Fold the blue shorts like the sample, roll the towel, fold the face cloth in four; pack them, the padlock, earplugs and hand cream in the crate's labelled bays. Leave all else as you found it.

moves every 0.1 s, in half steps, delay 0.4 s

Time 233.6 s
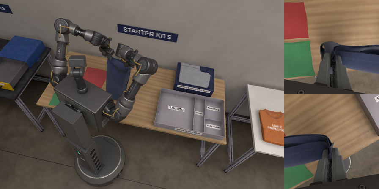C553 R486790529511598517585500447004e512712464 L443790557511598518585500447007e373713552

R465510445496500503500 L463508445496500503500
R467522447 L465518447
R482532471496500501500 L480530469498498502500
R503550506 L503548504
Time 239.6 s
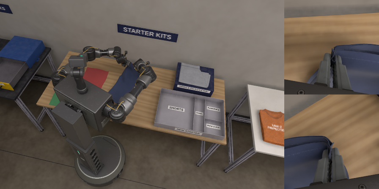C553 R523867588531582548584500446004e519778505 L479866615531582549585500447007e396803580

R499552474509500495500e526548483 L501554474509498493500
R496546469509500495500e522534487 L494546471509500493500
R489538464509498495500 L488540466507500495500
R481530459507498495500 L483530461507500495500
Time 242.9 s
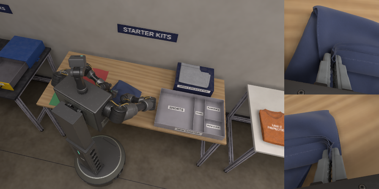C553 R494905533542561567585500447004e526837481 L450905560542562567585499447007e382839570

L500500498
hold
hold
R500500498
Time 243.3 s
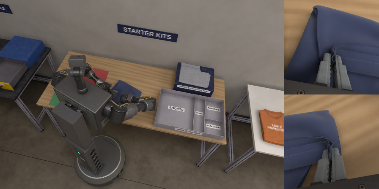C553 R494905533542561567585500447004e526838480 L450905560542562566585499447007e382839570

R507488509 L507488511
R518468529e524470503 L518466531
R528450544e534456501 L528450546
R532444551500500502500e533456498 L531444553
R532442551e524460503 L534444551
R532442551e517460506 L532442551
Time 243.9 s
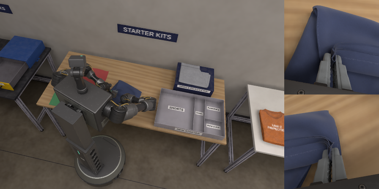C553 R494905533542561567585500447004e526837480 L451905560542562566585499447007e382839570

R532442551e515458510 L532442551
R534442551e515452512 L532442551
R525456540e509460511 L525456538
R513476520e503478504 L511476520
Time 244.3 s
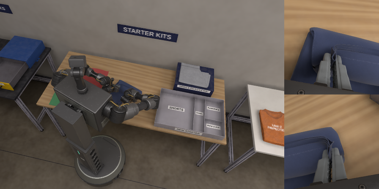C553 R501893544541562567585500447004e533827481 L458893571542562566585499447007e376839572

Re500494500 L503492504
hold
hold
hold
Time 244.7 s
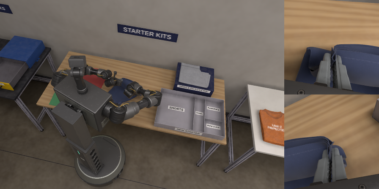C553 R506883552542562567585500447004e535820483 L463883580542562566585499447007e376840572

hold
hold
hold
hold
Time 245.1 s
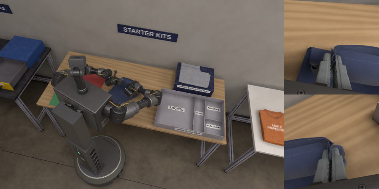C553 R507882553542562567585500447004e536820483 L463882580542562566585499447007e376839572

R496502497496488497500 L498502498501512506500
R495504495491474493500 L499502496502526512500
R497504494487466492500 L497502496504534515500
R497504494487464492500 L495504493502534514500
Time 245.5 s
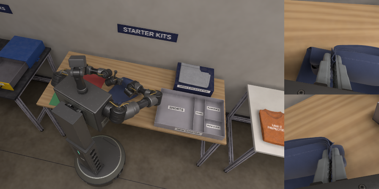C553 R507882553542562567585500447004e536820483 L463882580542562566585499447007e376839572

R495502493489464492500 L495506493502534514500
R493502491489464492500 L495504493502534514500
R495502491487464492500 L495504493502534514500
R495504493487466492500e520486474 L495504493500534514500
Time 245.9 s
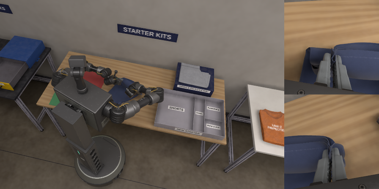C553 R506884552533564569592493462004e540805483 L463883579549564560574507433007e375826580

R495506493489466492500e525504463 L495504493500534514500
R495506491489466492500e523512461 L495504493502534514500
R495504491489464492500 L495506491502536514500
R495504491489466492500 L493506491502534514500
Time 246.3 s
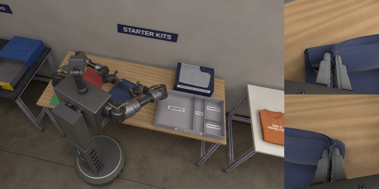C553 R505884551521568570598487483004e543798481 L462884578554568550558514419007e373818584

R495506491487466492500 L493504493502534512500
R495506493487466492500e507488491 L493506495502534514500
R497506492487466490500e508498487 L493506495502534514500
R497508490489466490500 L493506493502534514500
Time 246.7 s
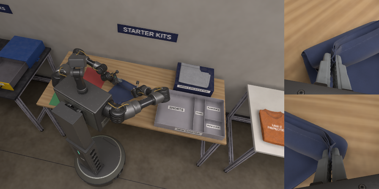C553 R504885549507573568597480512004e548798474 L461885576558574536531520407007e368811586

R499506490489466490500 L493506493504534515500
R499506490489466490500 L491508495504534513500
R497506492491466491500 L490506497507534511500
R497508492495466491500 L490506497507534509500
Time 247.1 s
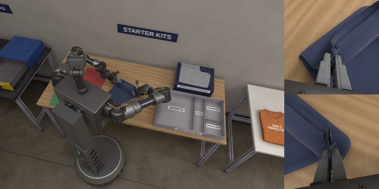C553 R502886548497578562592477533004e549797473 L460886575558578524510523403007e367808587

R499506490497464490500 L490508497507536509500
R502508488497464490500e503496496 L493508495507536507500
R502508488495464489500e503506494 L493508495509536507500
R500510488495466489500 L490510497509534507500
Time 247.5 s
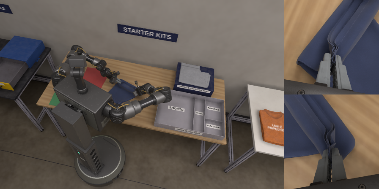C553 R501888547486582555577475558004e549794473 L459888573556582512481526405006e367804588

R499510490495466489500 L488512496509534509500e512482502
R500512488496464487500 L487512494509534509500
R500514486496464487500 L489512494509534509500
R500514484495466489500e495498509 L487516492509536509500
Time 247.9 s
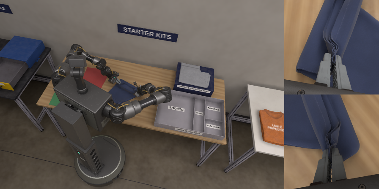C553 R500889545479584550561471574004e550794472 L459889572555584502460529413006e367803588

R500516482495466489500e498512502 L487516492509536509500
R498518482495464489500e495508507 L485520492509534509500
R499520480496464487500 L485520492509534509500
R497522479496464487500 L483522490509536509500
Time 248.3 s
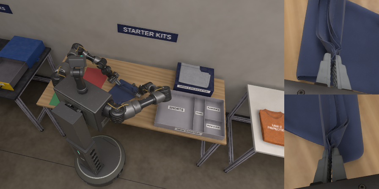C553 R499892543472586542536469588004e548794474 L457891570550586493436531430006e370800588

R497524479496464485500 L481524489511534510500
R497526477496464485500 L480528487513534508500
R497528475498466486500 L480528487513534508500
R497530475498466486500 L480528487513534508500
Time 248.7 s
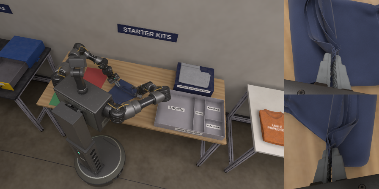C553 R497895541468589533511468594004e547795477 L456895567544589485420531449006e374799588

R496530473498466486500 L480530487513534510500
R497528475498466486500 L480530487513532510500
R500520482498478488500 L485520494509522507500
L490510501
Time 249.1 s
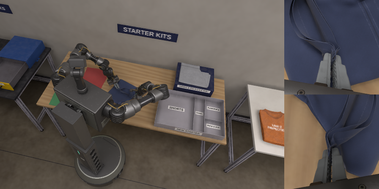C553 R495899538467591526488469594004e545796480 L453899564538591482410532470006e377800587

L491504505
R507502493
hold
hold
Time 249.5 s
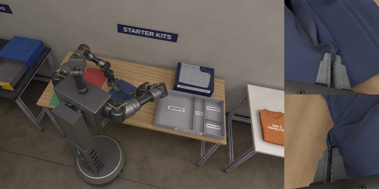C553 R493904534469593520467469589004e542797483 L451904561531593481405530492006e382800586

hold
R508508489495500495500 L487508504503498506500
R506514485493500493515 L484514502505498509514
R506512485491500491500 L484512500507500511500
R506504487492502487539 L486506500508500513538
R499494494492500487500 L494494497509500511500
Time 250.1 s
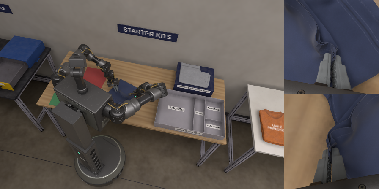C553 R493904534469593520466470589004e542797484 L451904560531593480405530493006e382800586

R497492494492500487530 L497492496508500513531
R499488494492500487500 L495488495508500513500
R501484492492500487512 L494484497510500513512
R503468492490500485500 L492468497510500515500
